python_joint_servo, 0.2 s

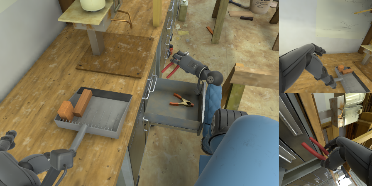R joints 10 12 84 130 49 -68 -55, 292 -688 901, 37 -70 -61, 78 -11 62, 41, tips 17 29 123, 27 89 126, 6 84 124, -16 81 121. L joints 105 9 -25 103 55 -108 84, 518 13 1260, 14 -72 -68, -99 -6 -15, 96, tips 17 13 122, 29 -106 124, 6 -107 125, -18 -107 121. Torso joints 214. Camera 280 135 1616, 18 -63 -76, -97 -23 -4
right.servo_j([0.174, 0.216, 1.461, 2.277, 0.861, -1.181, -0.967])
right.gripper.move(0.041)
right.move_thumb(0.017, 0.029, 0.123)
right.move_index(0.027, 0.089, 0.126)
right.move_middle(0.006, 0.084, 0.124)
right.move_ring(-0.016, 0.081, 0.121)
left.servo_j([1.838, 0.151, -0.432, 1.803, 0.966, -1.888, 1.460])
left.gripper.move(0.096)
left.move_thumb(0.017, 0.013, 0.122)
left.move_index(0.029, -0.106, 0.124)
left.move_middle(0.006, -0.107, 0.125)
left.move_ring(-0.018, -0.107, 0.121)
torso.move(0.214)

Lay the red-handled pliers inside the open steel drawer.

right.servo_j([0.178, 0.092, 1.456, 2.256, 0.805, -1.110, -1.012])
right.gripper.move(0.026)
right.move_thumb(0.020, 0.054, 0.114)
right.move_index(0.026, 0.077, 0.126)
right.move_middle(0.006, 0.070, 0.122)
right.move_ring(-0.016, 0.082, 0.121)
left.servo_j([1.837, 0.151, -0.432, 1.804, 0.965, -1.888, 1.461])
